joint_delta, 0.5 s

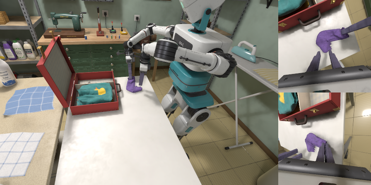R joints 54 74 -72 112 104 -59 40, 385 -227 30, 2 55 -84, -22 -81 -54, 4. L joints 105 -2 -109 101 -81 64 81, 342 -88 81, 4 -8 -100, -30 -95 7, 37. Torso joints 346. Base. Camera 618 729 681, -24 -74 -63, -96 26 7

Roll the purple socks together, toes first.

R489507502492525512474496 L471408490392522540477500 B500500500
